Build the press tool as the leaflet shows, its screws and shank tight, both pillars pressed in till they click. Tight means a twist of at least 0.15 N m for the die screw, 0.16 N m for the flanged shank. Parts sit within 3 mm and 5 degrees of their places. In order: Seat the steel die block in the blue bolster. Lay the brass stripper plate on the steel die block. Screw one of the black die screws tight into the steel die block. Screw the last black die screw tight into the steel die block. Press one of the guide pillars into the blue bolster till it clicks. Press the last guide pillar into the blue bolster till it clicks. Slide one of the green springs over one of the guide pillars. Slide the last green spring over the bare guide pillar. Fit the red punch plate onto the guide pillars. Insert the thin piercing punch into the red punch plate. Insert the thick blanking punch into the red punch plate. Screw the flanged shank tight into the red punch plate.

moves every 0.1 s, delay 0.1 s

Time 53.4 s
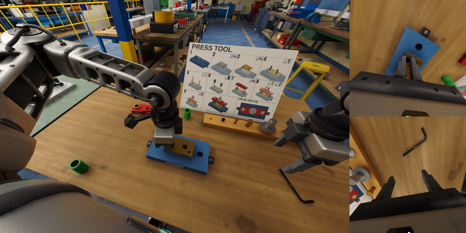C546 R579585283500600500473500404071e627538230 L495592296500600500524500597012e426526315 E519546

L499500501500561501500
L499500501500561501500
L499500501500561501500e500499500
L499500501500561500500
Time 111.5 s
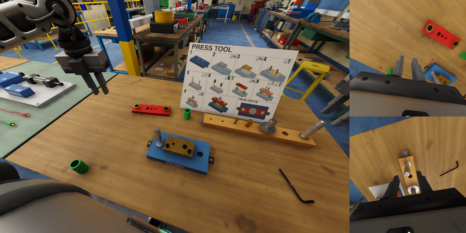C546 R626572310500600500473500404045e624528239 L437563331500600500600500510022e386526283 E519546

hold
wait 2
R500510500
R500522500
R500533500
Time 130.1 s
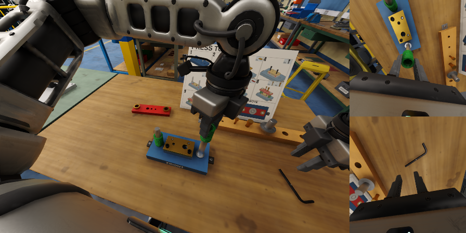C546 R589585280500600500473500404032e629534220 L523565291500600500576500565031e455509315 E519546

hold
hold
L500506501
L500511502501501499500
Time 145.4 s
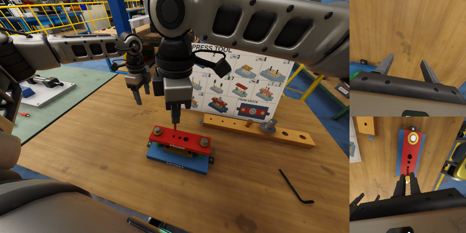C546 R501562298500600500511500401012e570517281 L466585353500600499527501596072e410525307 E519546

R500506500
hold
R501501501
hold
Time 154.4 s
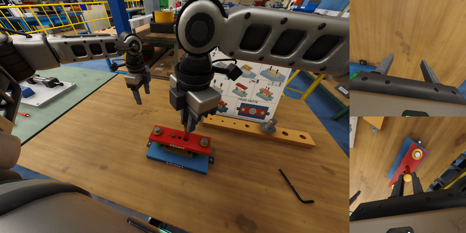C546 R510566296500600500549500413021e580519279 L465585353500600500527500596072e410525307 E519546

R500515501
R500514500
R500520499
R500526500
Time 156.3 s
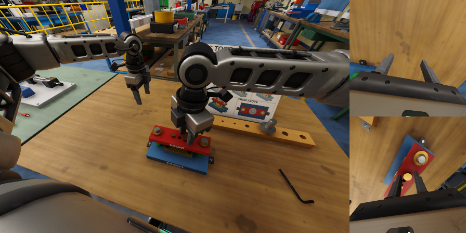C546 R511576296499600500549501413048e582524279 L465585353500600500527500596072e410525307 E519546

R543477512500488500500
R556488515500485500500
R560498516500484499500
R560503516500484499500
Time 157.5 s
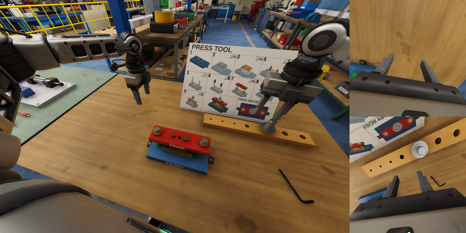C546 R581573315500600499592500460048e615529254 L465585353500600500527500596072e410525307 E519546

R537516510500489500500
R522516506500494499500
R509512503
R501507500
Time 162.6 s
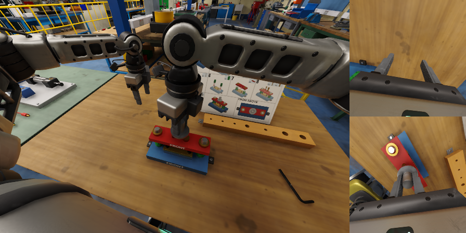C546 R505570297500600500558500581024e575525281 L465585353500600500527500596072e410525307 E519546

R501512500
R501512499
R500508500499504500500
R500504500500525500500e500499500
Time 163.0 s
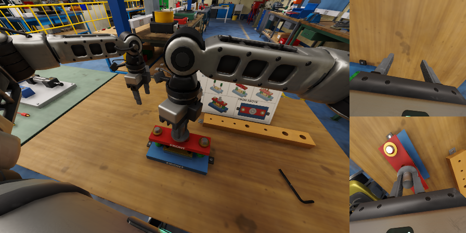C546 R505575297500600500559500581024e575527281 L465585353500600500527500596072e410525307 E519546

R500501500500547500500e501493499
R501500500500558500500
R501500500500561500500
R501500500500561500500
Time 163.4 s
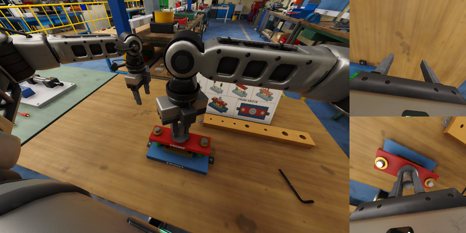C546 R506575297500600500599500515024e576525281 L465585353500600500527500596072e410525307 E519546

R501499500500561500500e501494499
R501499500500561500500
R501499500500562500500e500493499
R501499500500562500500
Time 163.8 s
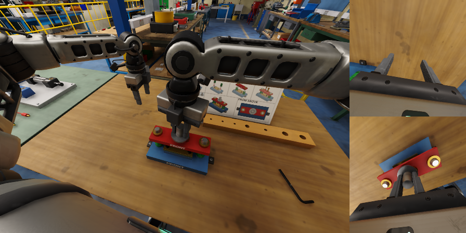C546 R505575297500600500581500441024e576524281 L465585353500600500527500596072e410525307 E519546

R501499500500561500500e501490498
R501499500500561500500
R501499500500561500500
R501499500500561500500e501492498
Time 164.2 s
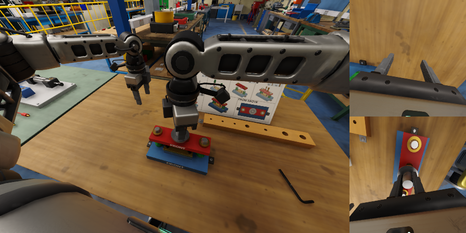C546 R505575297500600500504500400024e576520280 L465585353500600500527500596072e410525307 E519546

R500499500500561500500
R500499500500561500500e499489498
R500499500500561500500
R500499500500562500500
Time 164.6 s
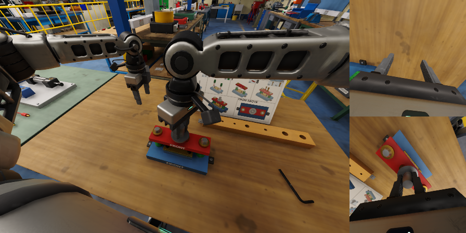C546 R505576297500600500425500434024e575517279 L465585353500600500527500596072e410525307 E519546

R500499500500562500500e499489497
R500499500500561500500
R500499500500561500500e497488497
R500499500500561500500
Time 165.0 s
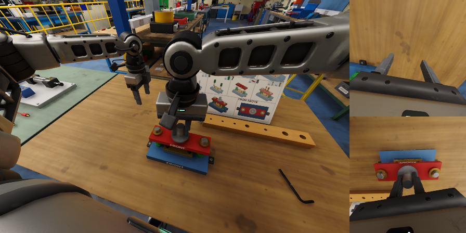C546 R505575297500600500402500518024e575512279 L465585353500600500527500596072e410525307 E519546

R500499500500561500500e497486496
R500499500500561500500
R500499500500557500500
R500499500500536500500
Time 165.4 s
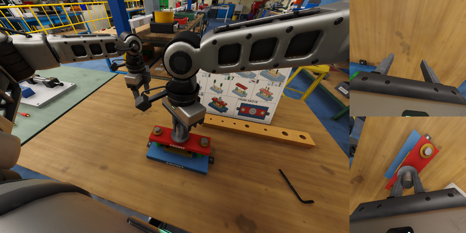C546 R505575297500600500453500588024e573507277 L465585353500600500527500596072e410525307 E519546

R500499500500514500500
hold
hold
R500499500500498500511
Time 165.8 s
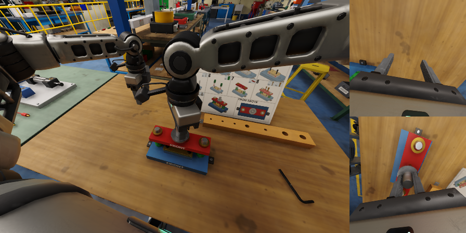C546 R505575297500600500473500596024e573506277 L465585353500600500527500596072e410525307 E519546

R500498500500492501500
R501498500500472501500e502504501
R501500500500452500500
R500500500500443500500
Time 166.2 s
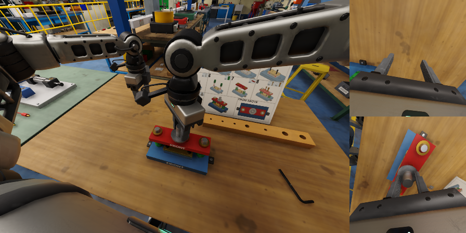C546 R506575297500600500447500585035e574506277 L465585353500600500527500596072e410525307 E519546

R500500500500441500500e502511503
R500500500500440500500
R500500500500440500500
R500501500500441500500
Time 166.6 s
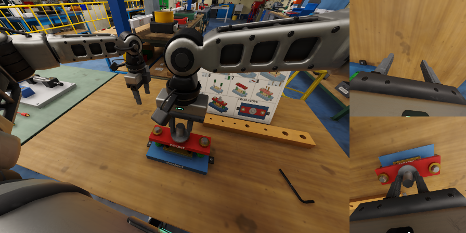C546 R505574297500600500401500515035e575511278 L465585353500600500527500596072e410525307 E519546

R500500500500441500500e501507502
R500500500500440500500
R499500500500440500500
R500501500500441500500
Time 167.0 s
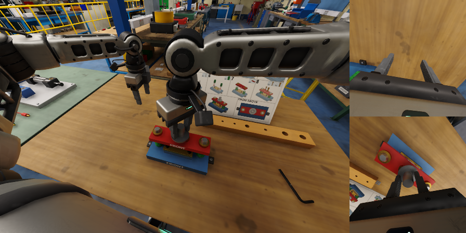C546 R506575297500600499425499433035e575516279 L465585353500600500527500596072e410525307 E519546

R500500500501441500500e502507501
R500500500501440500500
R500500500500440500500
R500500500500441500500e500506501
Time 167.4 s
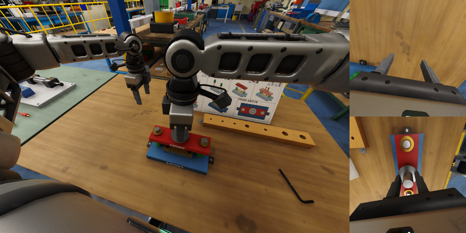C546 R505575297500600500503500400035e576520280 L465585353500600500527500596072e410525307 E519546

R500500500500441500500
R500500500500440500500
R500500500500440500500e500505501
R500500500500441500500
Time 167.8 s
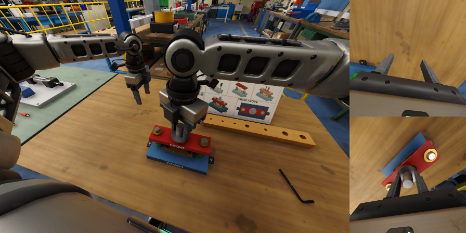C546 R506575297500600500579500438035e576523281 L465585353500600500527500596072e410525307 E519546

R500500499500441500500
R500500500500440500500
R500500500500440501500e501504500
R500500500500441501500
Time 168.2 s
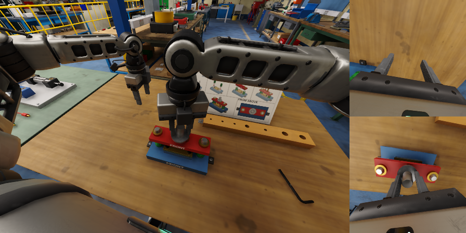C546 R505575297500600500598500521035e575526281 L465586353500600500527500596072e410525307 E519546

R500500500501444500465
R500500500501462500500
R500500500500487500500
R500500500500520500500
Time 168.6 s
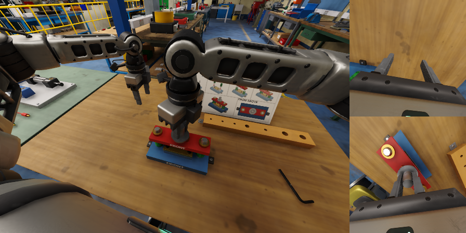C546 R505575297500600500565500576024e576527281 L465585353500600500527500596072e410525307 E519546

R500500500500547500500e501493499
R500500500499559500500
R500500500499561500500
R500500500500561500500
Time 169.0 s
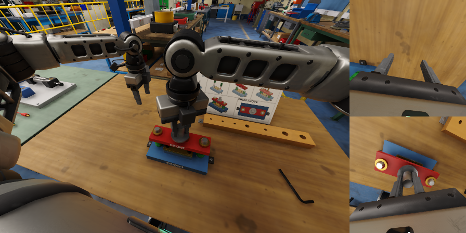C546 R505575297500600500598500520024e576525281 L465585353500600500527500596072e410525307 E519546

R500500500500561500500e500493499
R500500500499561500500
R501500500500561500500
R501500500500561500500e500493499
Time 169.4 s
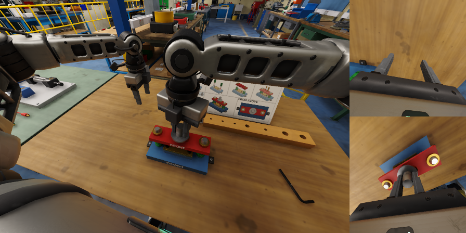C546 R505575297500600500577500436024e576523281 L465585353500600500527500596072e410525307 E519546

R501500500500562500500
R501500500500562500500
R501500500500561500500e501491498
R501500500500561500500
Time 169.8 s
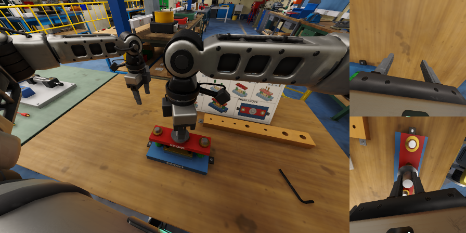C546 R505575297500600500498500400024e576521280 L465585353500600500527500596072e410525307 E519546

R501500500500561500500
R501500500500561500500e500491498
R501500500500561500500
R501500500500561500500
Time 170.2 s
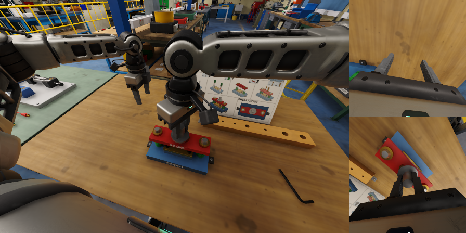C546 R505575297500600500414500448024e575516279 L465585353500600500527500596072e410525307 E519546

R501500500500561500500e499489497
R501500500500561500500
R500500500500562500500
R500500500500562500500e498488497
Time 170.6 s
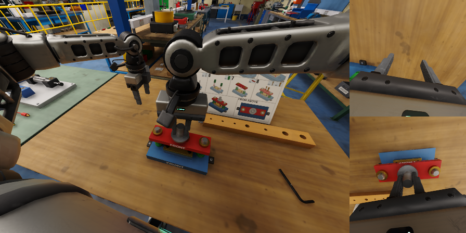C546 R505575297500600500406500535024e575512278 L465585353500600500527500596072e410525307 E519546

R500500500500561500500
R500500500500561500500e497484495
R500500500500557500500
R500500500500536500500
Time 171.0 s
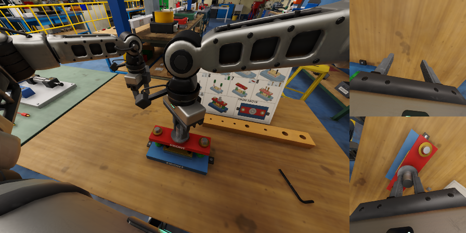C546 R505575297500600500458500591024e574507277 L465585353500600500527500596072e410525307 E519546

R500500500500514500500
hold
hold
R500500500500497500511
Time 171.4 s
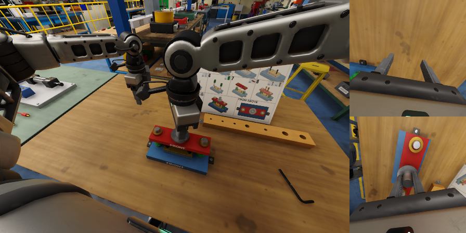C546 R505575297500600500479500598024e573505276 L465585353500600500527500596072e410525307 E519546

R500500500500491500500
R500500500500472500500
R500500500500452500500
R500500500500442500500e503513504
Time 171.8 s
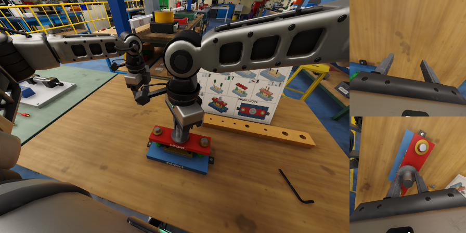C546 R505575297500600500452500588035e573507277 L465585353500600500527500596072e410525307 E519546

R500500500500440500500
R500500500500440500500e502510503
R500500501500440500500
R501500500500440500500
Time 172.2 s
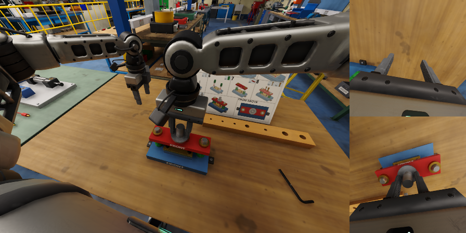C546 R505575297500600500400500508035e575513279 L465585353500600500527500596072e410525307 E519546

R500500500500440500500e502510502
R500500500500440500500
R499500500500440500500
R500500500500440500500e502507501
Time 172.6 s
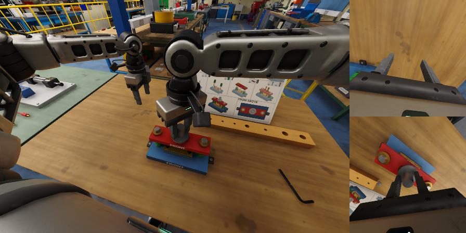C546 R506575297500600500423500437035e575517279 L465585353500600500527500596072e410525307 E519546

R500500500500440500500
R500500500500440500500
R500501500500439500500e501507501
R500500500500439500500
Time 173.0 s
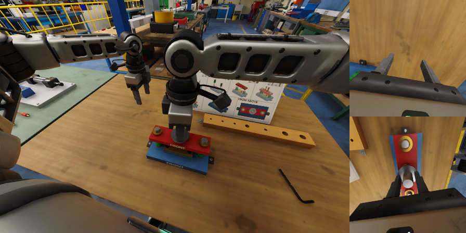C546 R505575297500600499500499400035e576520280 L465585353500600500527500596072e410525307 E519546

R500500500500440500500
R500500500500440501500e500506501
R500500500500440501500
R500500500501440500500
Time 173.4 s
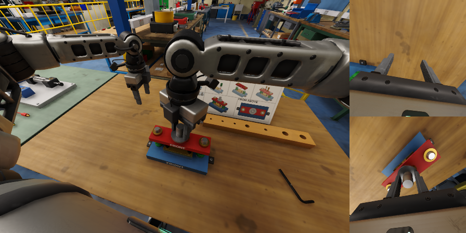C546 R506575297500600499578500437035e576523281 L465585353500600500527500596072e410525307 E519546

R500500500501440500500
R500500500500440500500e501502500
R500500500500440500500
R500500500500440500500
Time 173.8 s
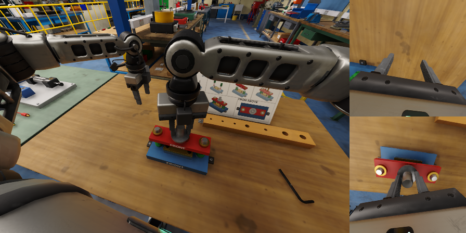C546 R506575297500600500598500520035e576525281 L465585353500600500527500596072e410525307 E519546

R500500500500443500465
R500500500500462500500
R500500500500487500500
R500500500500520500500
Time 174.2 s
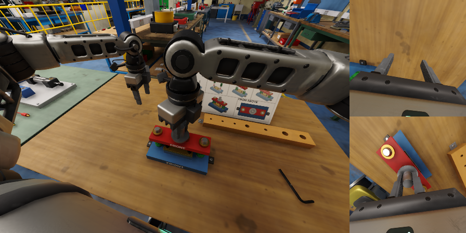C546 R505575297500600500565500576024e575527281 L465585353500600500527500596072e410525307 E519546

R500500500500546500500e502495499
R500500500500559500500
R500500500500561500500e501493499
R500500500500561500500
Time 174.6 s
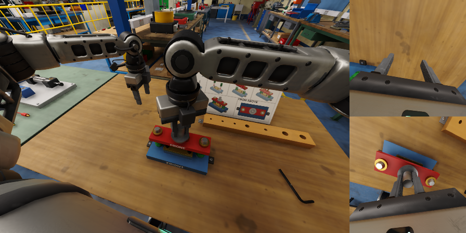C546 R505575297500600500598500520024e576526281 L465585353500600500527500596072e410525307 E519546

R500500500500561500500
R500500500500561500500e500493499
R500500500500561500500
R500500500500561500500
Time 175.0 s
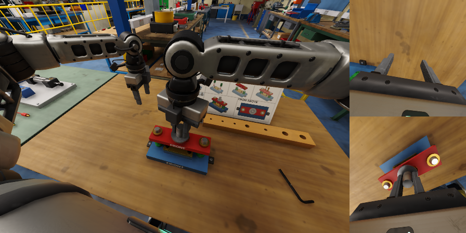C546 R505575297500600500570500428024e576523281 L465585353500600500527500596072e410525307 E519546

R500500500500562500500e500493499
R500500500500562500500
R500500500500561500500
R500500500500561500500e501492498
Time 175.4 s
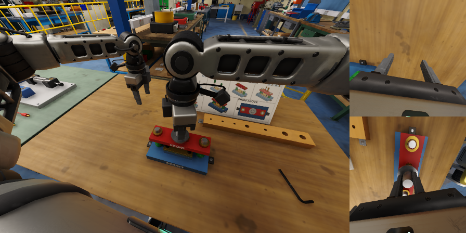C546 R505575297500600500498500400024e576521280 L465585353500600500527500596072e410525307 E519546

R500500500500561500500
R500500500500561500500
R500500500500561500500e500490498
R500500500500561500500
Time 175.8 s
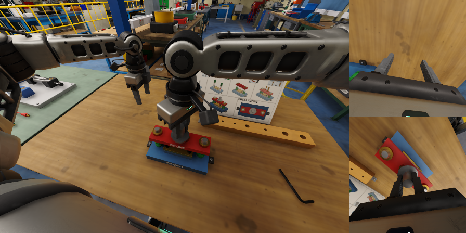C546 R505575297500600500421500439024e575518280 L465585353500600500527500596072e410525307 E519546

R500500500500561500500e499488497
R500500500500561500500
R500500500500561500500
R500500500500561500500e498488497
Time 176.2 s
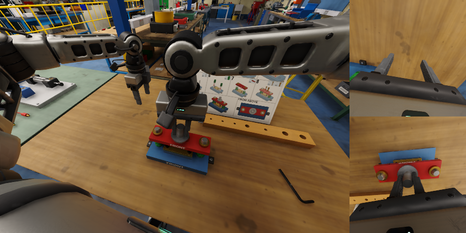C546 R505575297500600500403500524024e575513279 L465585353500600500527500596072e410525307 E519546

R500500500500562500500
R500500500500562500500
R500500500500557500500e497488496
R500500500500536500500
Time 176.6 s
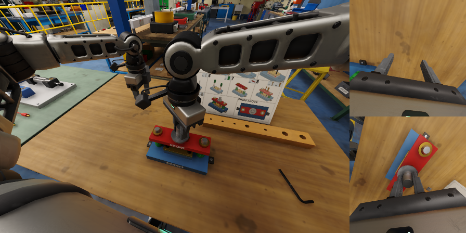C546 R505575297500600500458500591024e574508277 L465585353500600500527500596072e410525307 E519546

hold
R500500500500502500500
hold
R500500500500500500511
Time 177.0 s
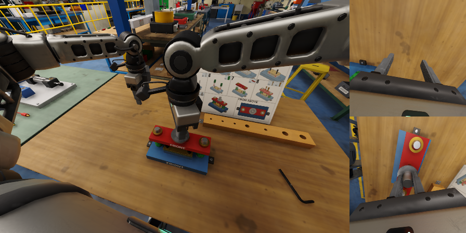C546 R505575297500600500479500598024e573506277 L465585353500600500527500596072e410525307 E519546

R500500500500498500500
R500500500500492500500
R500500500500472500500
R500500500500452500500
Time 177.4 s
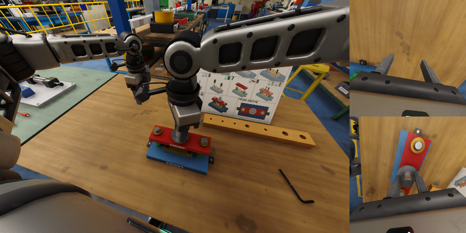C546 R505575297500600500469500595035e573506277 L465585353500600500527500596072e410525307 E519546

R500500500500443500500e503510503
R500500500500441500500
R500500500500440500500
R500500500500440500500
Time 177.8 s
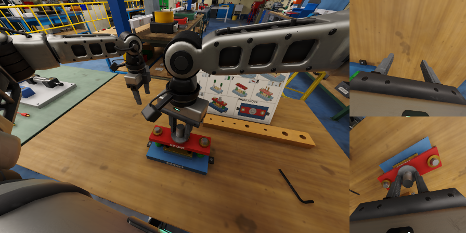C546 R505575297500600500405500531035e575513279 L465585353500600500527500596072e410525307 E519546

R501500500500440500500e502509502
R500500500500440500500
R500500500500441500500
R500500500500441500500e499508502
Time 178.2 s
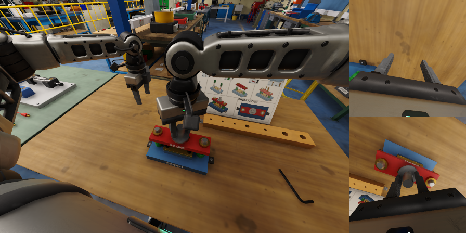C546 R506575297500600500415500447035e576517280 L465585353500600500527500596072e410525307 E519546

R500500500500440500500
R499500500500440500500
R500500500500440500500e501506501
R500500500500440500500
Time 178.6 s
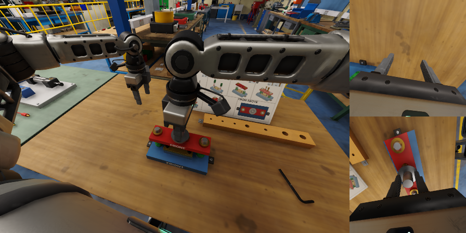C546 R505575297500600499487499401035e576520280 L465585353500600500527500596072e410525307 E519546

R500500500501441500500
R500500500500444500465
R500500500500462500500
R500500500500487500500
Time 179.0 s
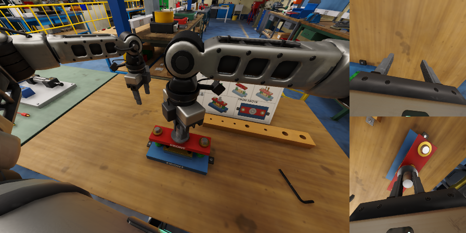C546 R505575297500600500555500417024e576523281 L465585353500600500527500596072e410525307 E519546

R500500500500520500500e500494499
R500500500500546500500
R500500500500559500500
R500500500500561500500e499492499
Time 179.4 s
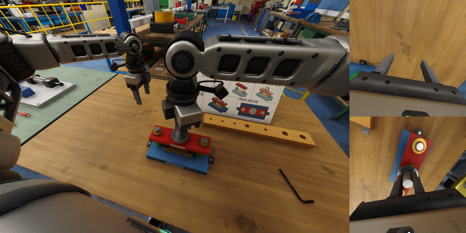C546 R505575297500600500509500400024e576521280 L465585353500600500527500596072e410525307 E519546

R500500500500561500500
R500500500500561500500
R500500500500561500500e499490498
R500500500500561500500
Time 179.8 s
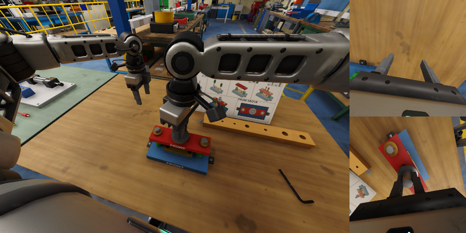C546 R505576297500600500436500423024e576519280 L465585353500600500527500596072e410525307 E519546

R500500500499561500500
R500500500499562500500e498490498
R500500500500562500500
R500500500500561500500
